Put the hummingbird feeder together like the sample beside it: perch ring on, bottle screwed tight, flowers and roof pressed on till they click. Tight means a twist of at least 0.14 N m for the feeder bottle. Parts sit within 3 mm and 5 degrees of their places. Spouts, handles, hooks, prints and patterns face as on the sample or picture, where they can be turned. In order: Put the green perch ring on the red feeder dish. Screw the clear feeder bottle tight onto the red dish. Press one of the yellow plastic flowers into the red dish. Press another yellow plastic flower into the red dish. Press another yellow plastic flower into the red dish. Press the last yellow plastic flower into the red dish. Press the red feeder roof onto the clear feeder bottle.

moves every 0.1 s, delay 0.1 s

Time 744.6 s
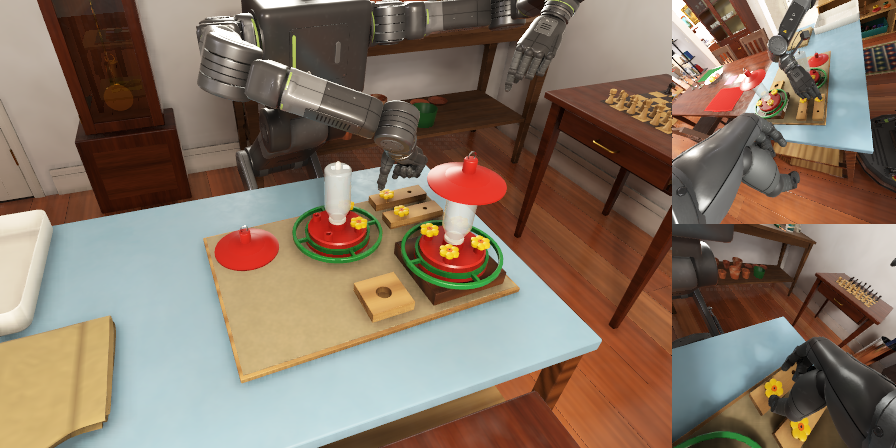C538 R530630464480597516562500578025t515519624i515575625m506543575r490540566l479539559e454562445 L599586496485598510556500583027t515482624i515424626m506456574r490460566l479461559e616568581

R499499500
R498499499 L498499500
hold
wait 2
R498507500
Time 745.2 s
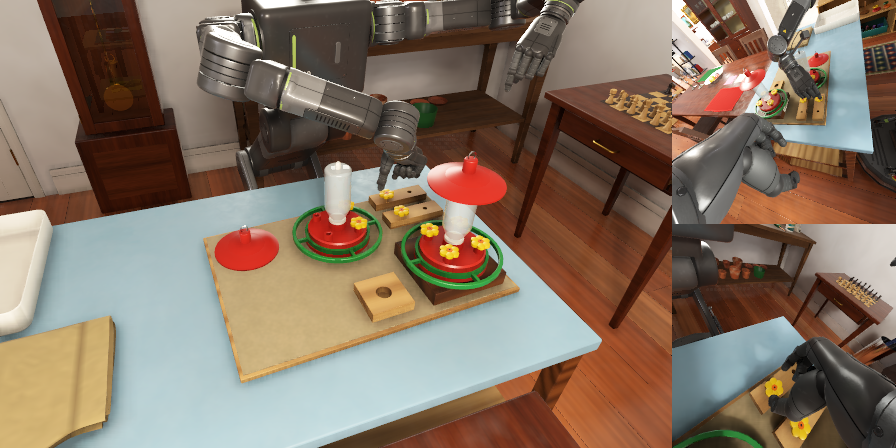C538 R530630464480597516562500578025t515519624i515575625m506543575r490540566l479539559e454562445 L598586496485598510556500583027t515482624i515424626m506456574r490460566l479461559e616568581

R497515500
R497520500
R498517501
R499511501
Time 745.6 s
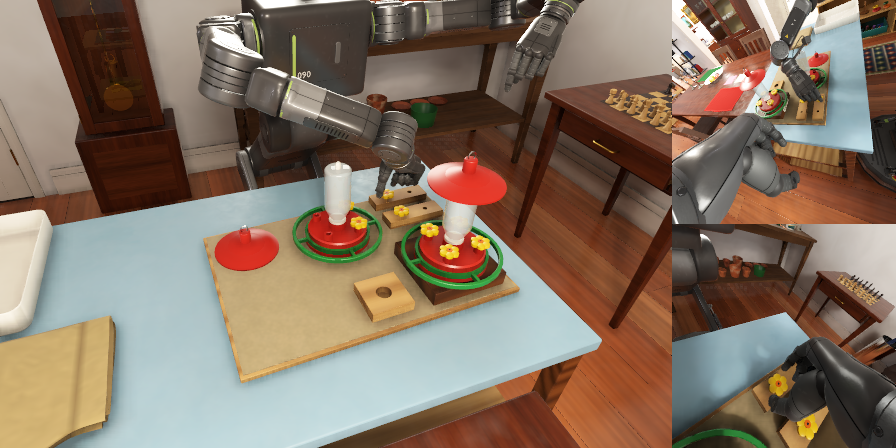C538 R530636464479596516562500578025t515519624i515575625m506543575r490540566l479539559e454565444 L598586496485598510556500583027t515482624i515424626m506456574r490460566l479461559e616568581

hold
R499500500
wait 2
Rt500504500i500496500
hold
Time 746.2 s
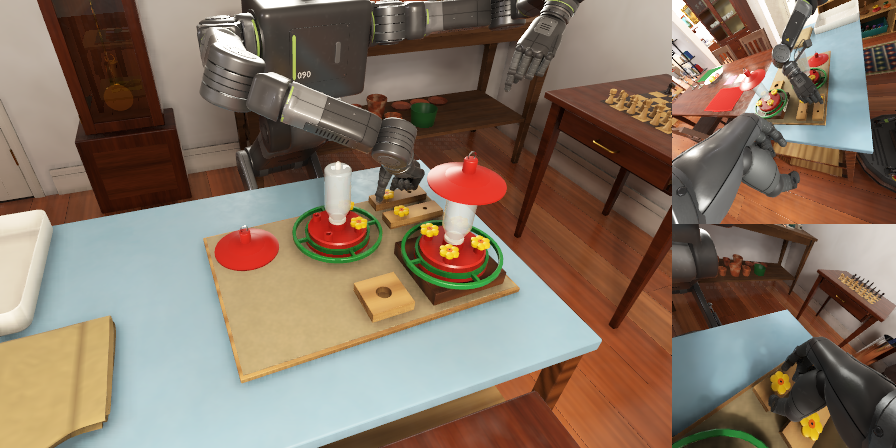C538 R530638464479597516562500578025t515519624i515575625m506543575r490540566l479539559e455566444 L598586496485598510556500583027t515482624i515424626m506456574r490460566l479461559e616568581

Rt500504500
Rt500503500i500497500
Rt500503500i500497500
Rt500503500i500496500
R499499500m500500499r500500499
Rt500512497i501488497m500500497r500500497l500500498
Rt501520494i502481494m500500497
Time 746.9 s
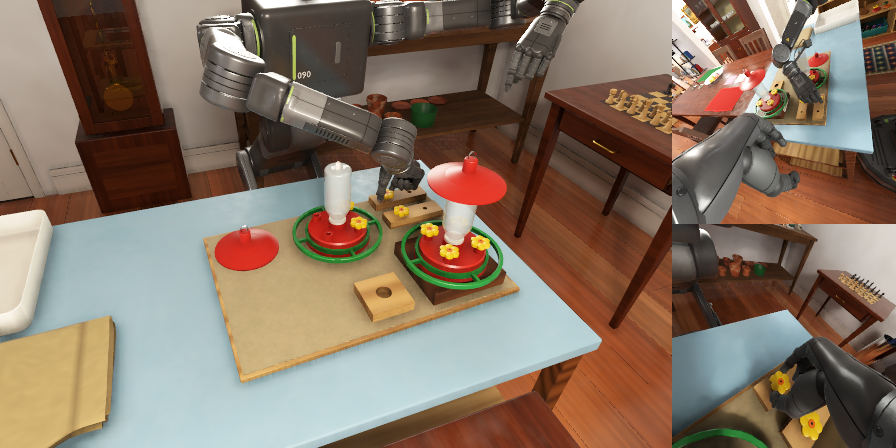C538 R530638464480597516562500578018t515524624i515570625m506543574r490540566l479539559e455566444 L598586496485598510556500583027t515482624i515424626m506456574r490460566l479461559e616568581

Rt502521494i503480494m500500497r500500497l500500497
Rt502522494i503479494m500500497r500500497
Rt501515496i502485496m500500497r500500497l501501498
Rt501509498i500491498m500500497r500500497l501501498
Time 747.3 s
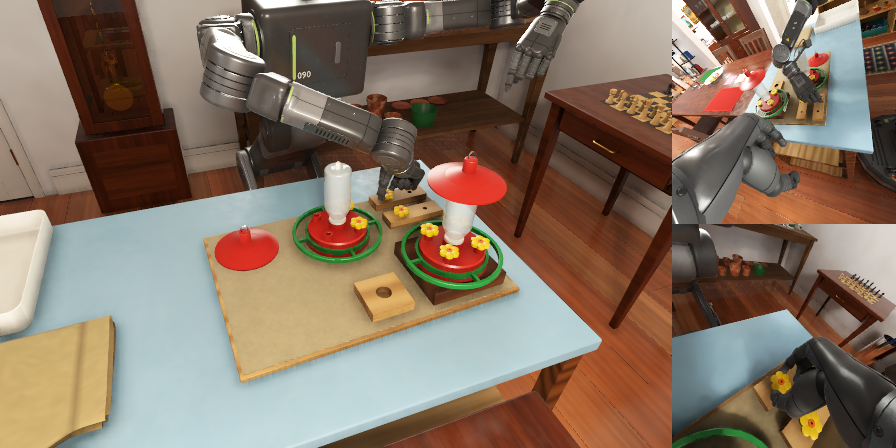C538 R530638464480597516562500578015t515526624i516569625m506543570r490540562l479539556e455566444 L598586496485598510556500583027t515482624i515424626m506456574r490460566l479461559e616568581

Rm500500497r500500497l500501498
Rm500500497l500500498
Rm500500497r500501497l500500498
R499495500
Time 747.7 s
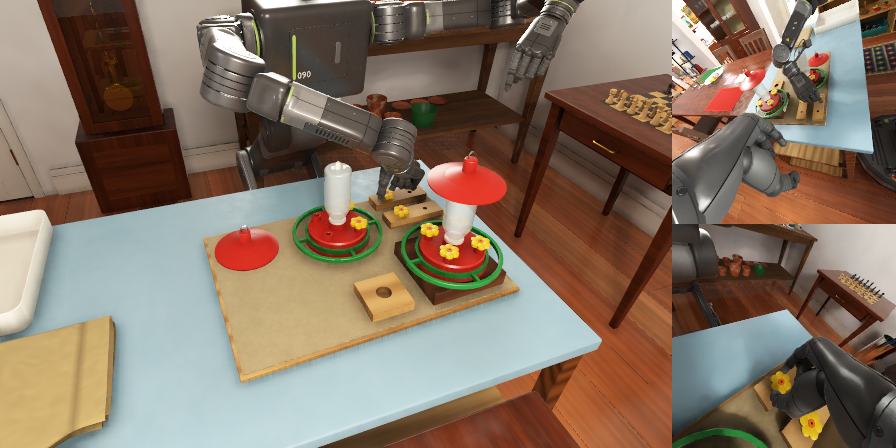C538 R530638464480597516562500578016t515525624i515569625m506543566r490540559l479541553e455566444 L598586496485598510556500583027t515482624i515424626m506456574r490460566l479461559e616568581

R499489500m500501498l500501498
R498479497500501500500
R497470492500503500500m500501499r499501499l500501499
R495468481500508500500
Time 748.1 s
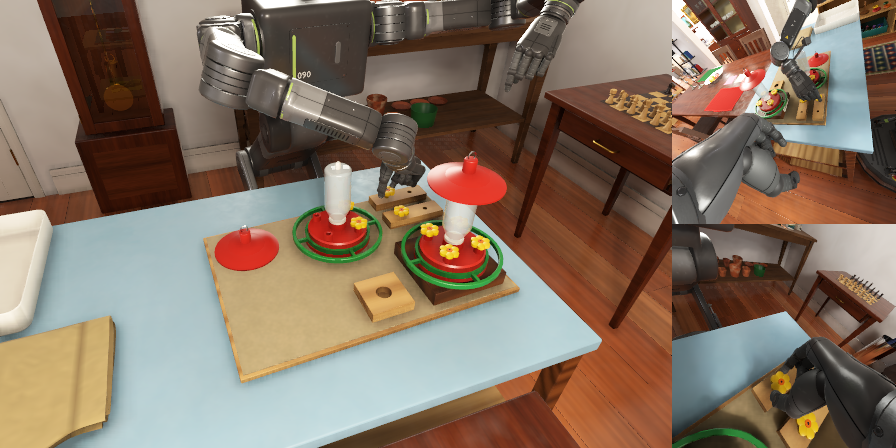C538 R530635463480596516562500578016t516525624i515569625m506544563r490541557l478541551e454565444 L598586496485598510556500583027t515482624i515424626m506456574r490460566l479461559e616568581

R493475467500514500500
R491484455500518500500r500502500
R490488452500520500500 L498499500
R489489452500520500500
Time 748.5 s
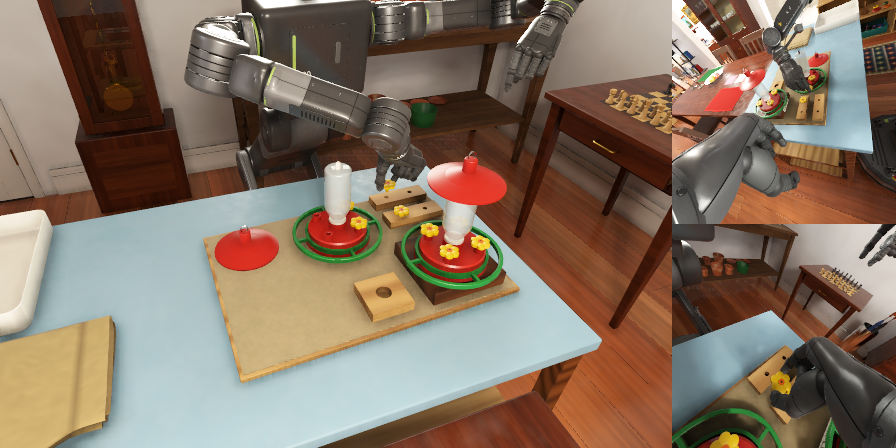C538 R528625453482597519574500568017t516525624i515569625m506545563r490542556l478542551e449560444 L598586496485598510556500583027t515482624i515424626m506456574r490460566l479461559e616568581

R487489454500520500500
R483492455500520500500
R479493457500520500500
R475495458499520500500
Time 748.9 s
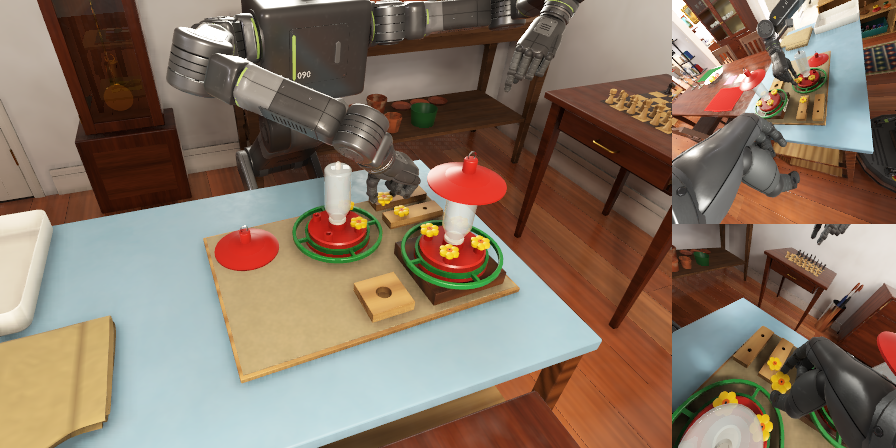C538 R524622437487596523587500549017t516525624i515569625m506545563r490543556l478542551e441560443 L598586496485598510556500583027t515482624i515424626m506456574r490460566l479461559e616568581

R471496459499520500500
R469499465499520500500
R467501472500520499500
R466505485500520500500
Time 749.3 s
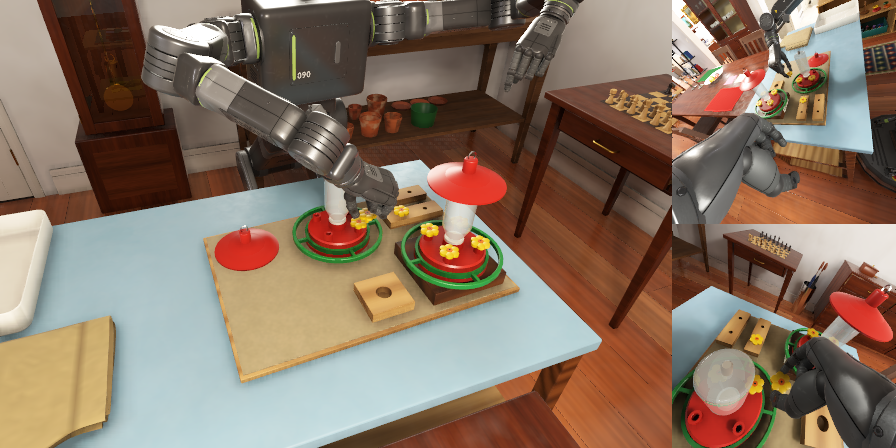C538 R514620419494596526598500521017t516525624i515569625m506545563r490543556l478542551e431559442 L598586496485598510556500583027t515482624i515424626m506456574r490460566l479461559e616568581

R464509501500520500500t500509498
R466512514499518500500
R471512518499515499500
R480509515500510500500t500512497i502488497
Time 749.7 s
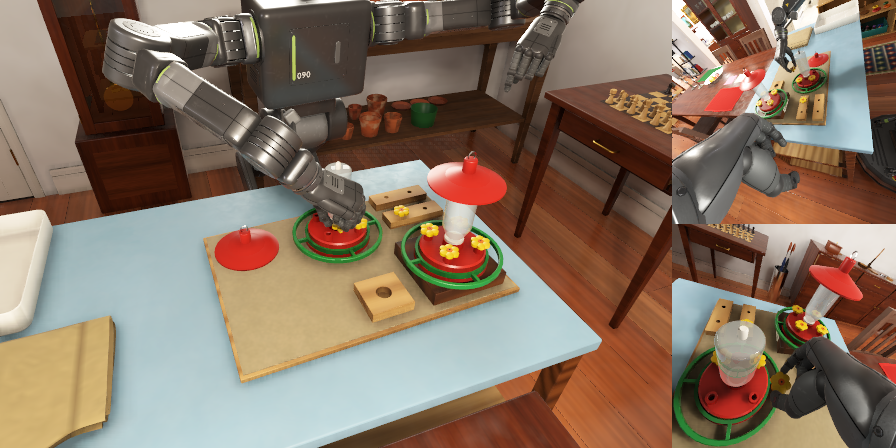C538 R501624417501597526600500495017t515525624i515569625m506545563r490543556l478542551e414557445 L598586496485598510556500583027t515482624i515424626m506456574r490460566l479461559e616568581

R490505508501505500500t500514497i502486497e489495505 Le501500499
Rt500509498i502491498r500500499
Ri501491498
hold
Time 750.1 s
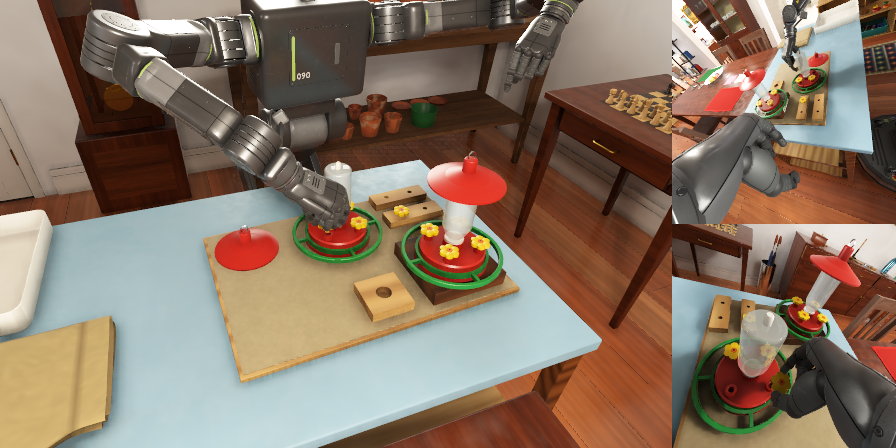C538 R496626421504596526599500485016t515525624i515569625m506545563r490543556l478542551e408555448 L598586496486598510556500583027t515482624i515424626m506456574r490460566l479461559e616568581

hold
hold
R499501505499502500500
R500504509498503499500
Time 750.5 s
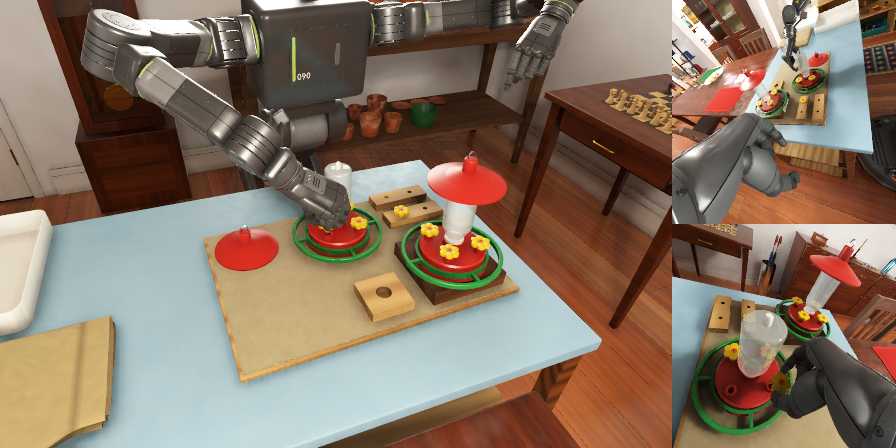C538 R496626421504596526599500486017t514525624i515569625m506545563r490543556l478542551e408555448 L598586496486598510556500583027t515482624i515424626m506456574r490460566l479461559e616568581

R500504509498503499500
R499503505
R499503502
R499504501
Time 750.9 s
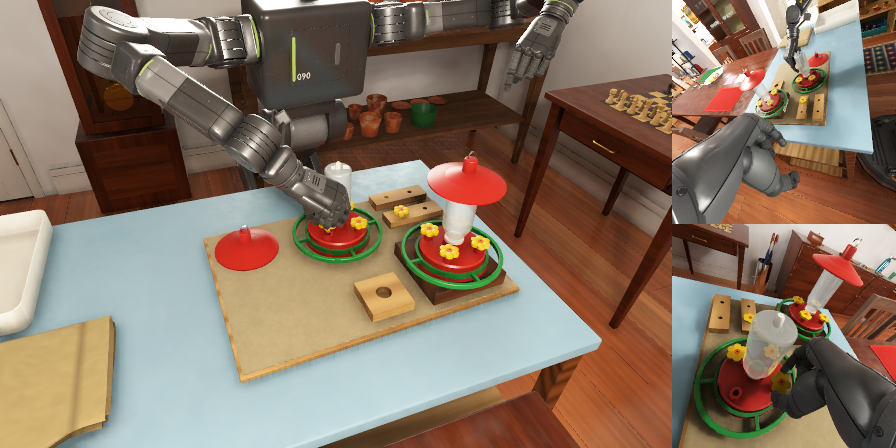C538 R497628424505597524598499482017t514525624i515569625m506545563r490543556l478542551e406554448 L598586496486598510556500583027t515482624i515424626m506456574r490460566l479461559e616568581

R499507501
R499508500
R499509501
R499509501t502511498i501490498
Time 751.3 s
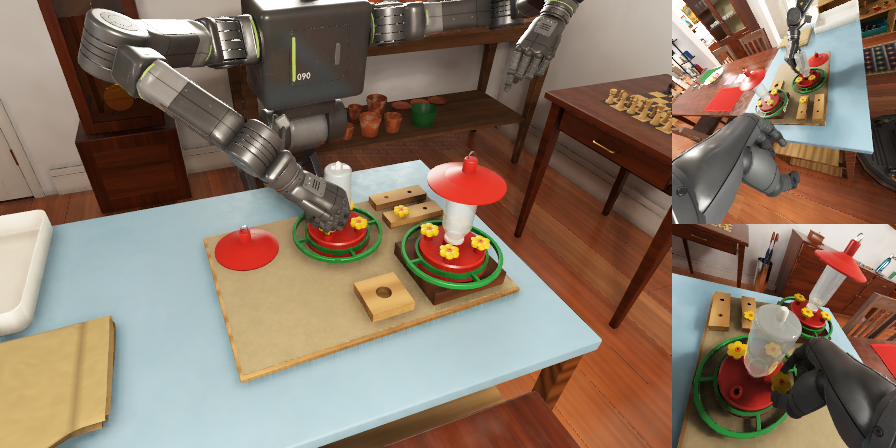C538 R497630424505597524598499482017t515525624i515569625m506545563r490543556l478542551e406555448 L598586496486598510556500583027t515482624i515424626m506456574r490460566l479461559e616568581

R499510501t502513497i502487497
R498511500t501516496i502485496
R498509500t500517495i502483495
Rt500520495i502481495
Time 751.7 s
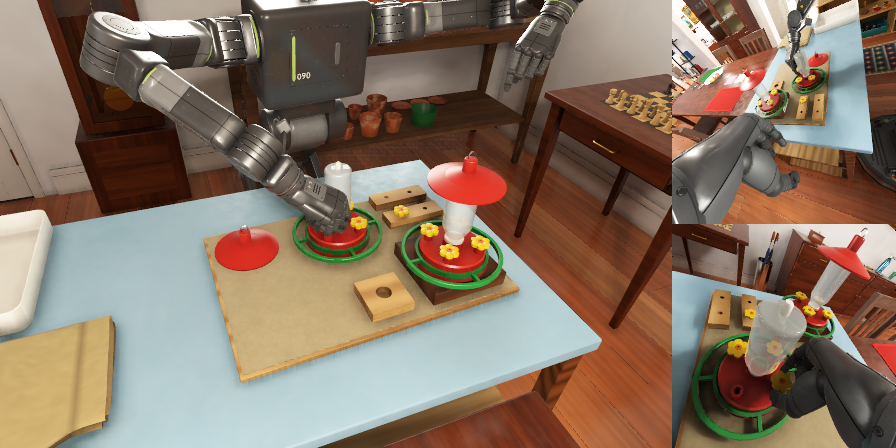C538 R497632424506597524598498482016t517526624i516568625m506545563r490543556l478542551e407557448 L598586496486598510556500583027t515482624i515424626m506456574r490460566l479461559e616568581

R498502501t500522494i502479494
R498500501i503480494
R498500500
hold
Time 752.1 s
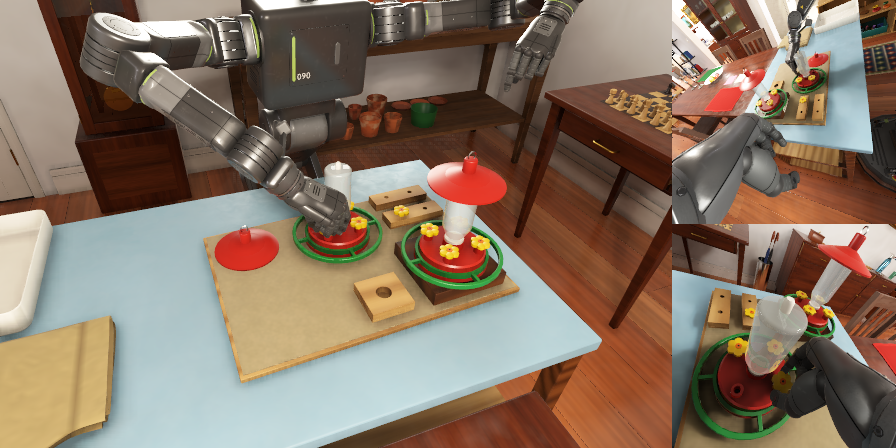C538 R497633424506597524598499483015t516526624i515568625m506545563r490543556l478542551e407557448 L598586496485598510556500583027t515482624i515424626m506456574r490460566l479461559e616568581

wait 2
Rt500511497i501489497
Rt500499500i500499500
Ri500501500
Rt500499500i500501500
Rt500499500i500502500
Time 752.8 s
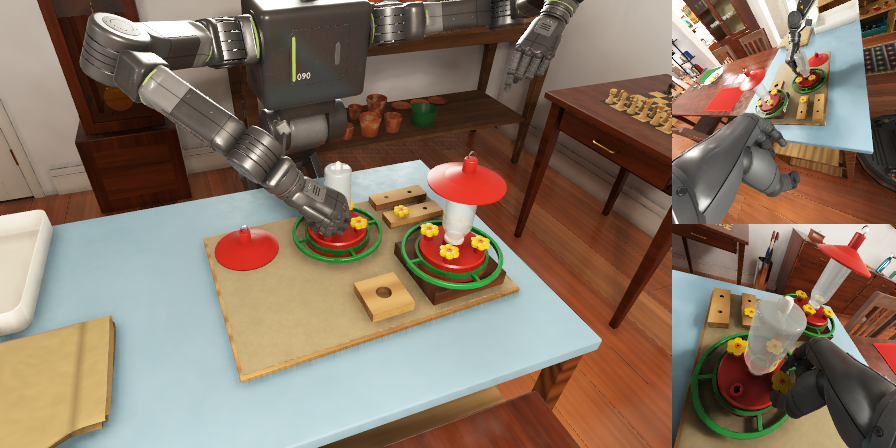C538 R497633424506597524598499482018t516525624i516570625m506545563r490543556l478542551e407557448 L598586496485598510556500583027t515482624i515424626m506456574r490460566l479461559e616568581

Rt500497500i500502500
Rt500494500i500505500m500499504r500498504l500499503
Rt499495500m500499507r500499504
Ri499502500m500499507r500498507l501498506
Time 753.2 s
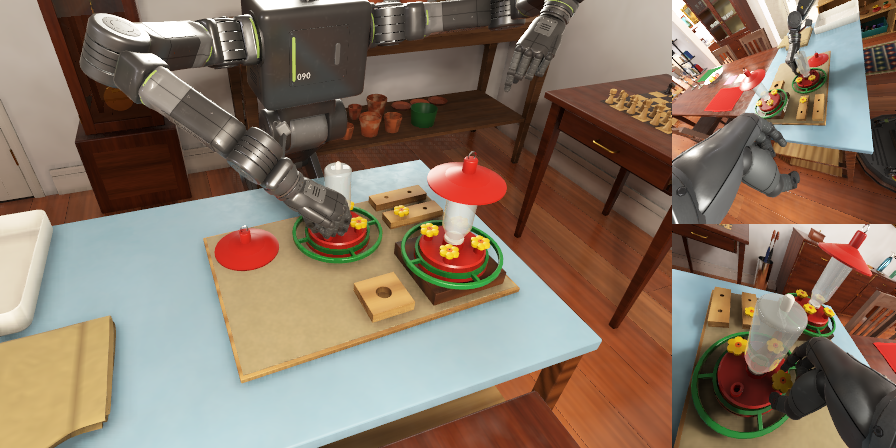C538 R496633424505597524598499482021t516523624i516572625m506545563r490543556l478542551e407557448 L598586496485598510556500583027t515482624i515424626m506456574r490460566l479461559e616568581

Rm500500506
R499498501m500500504r500500503l500500503
R499497501m500500503r500500502l500500502
R499494500r500500502l500500502
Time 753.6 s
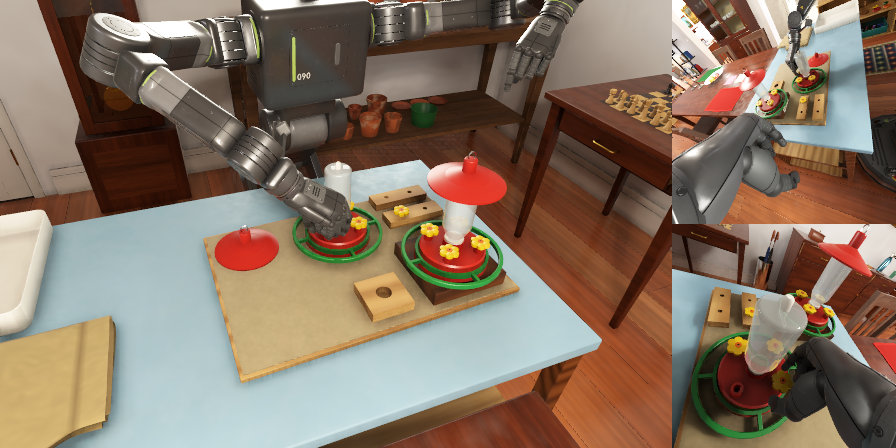C538 R496633424505597524598499482026t515519624i515575625m506543572r490540563l479539557e407557448 L598586496486598510556500583027t515482624i515424626m506456574r490460566l479461559e616568581

R498490499
R499479497499498500500r500500501
R500465496498495500500
R504455496496490499500
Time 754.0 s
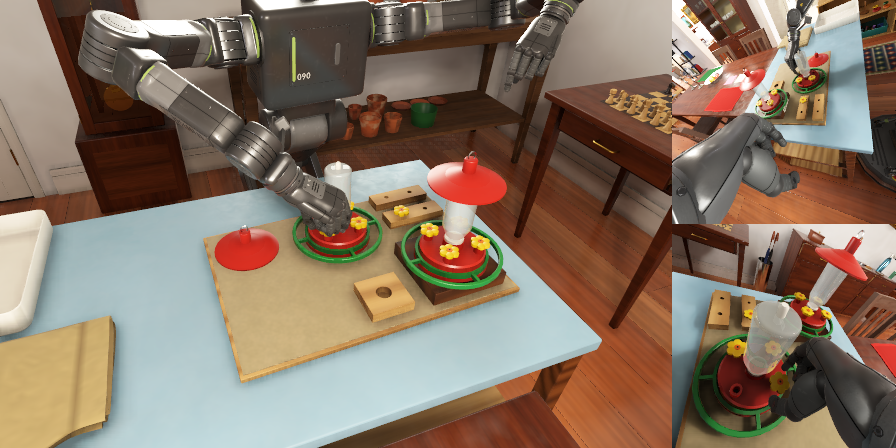C538 R496630423505597524599499483026t515518624i515575625m506543574r490541565l478540559e406555448 L598586496486598510556500583027t515482624i515424626m506456574r490460566l479461559e616568581

R507454499494485499500
R510456501493481499500
R512457502493479499500
R512459503493479499500
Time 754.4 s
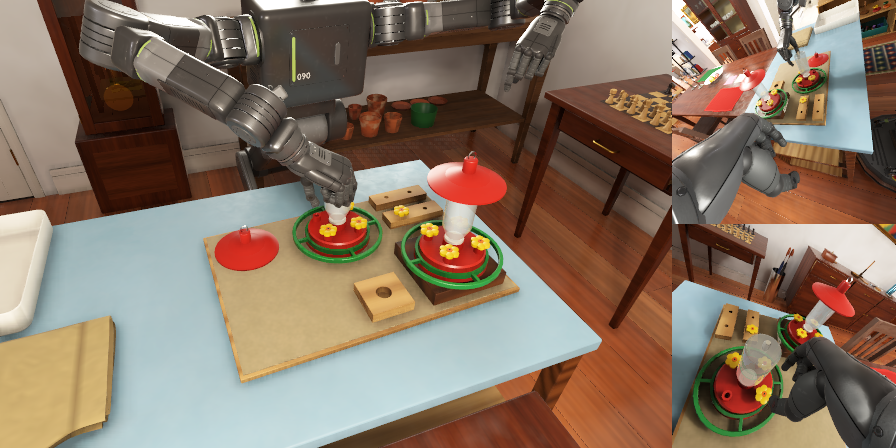C538 R499613422503598518600497500026t515518624i515575625m506543574r490541566l478540559e408550449 L598586496486598510556500583027t515482624i515424626m506456574r490460566l479461559e616568581

R510461505493480499500
R506465511493480499500
R500472520493480499500
R495480527493481499500
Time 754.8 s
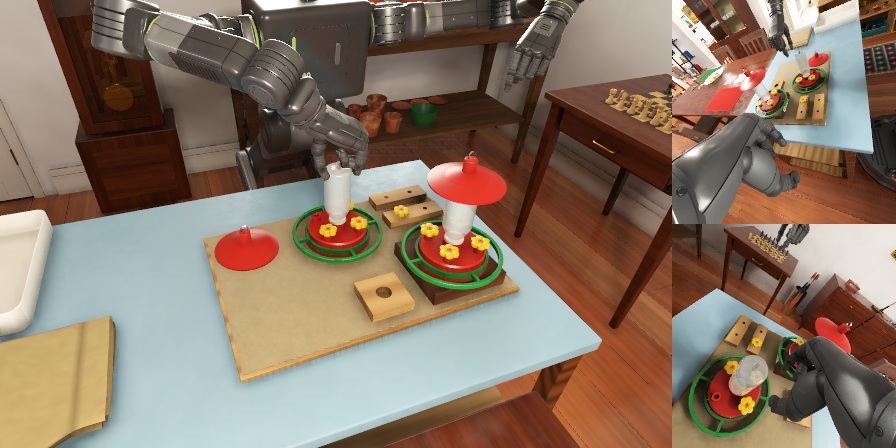C538 R503598423500600509596497527026t515518624i515575625m506543574r490541566l478540559e414546449 L598586496485598510556500583027t515482624i515424626m506456574r490460566l479461559e616568581

R492486531494483499500
R493491525496480499500
R495496514498473500500
R498499504499462500500
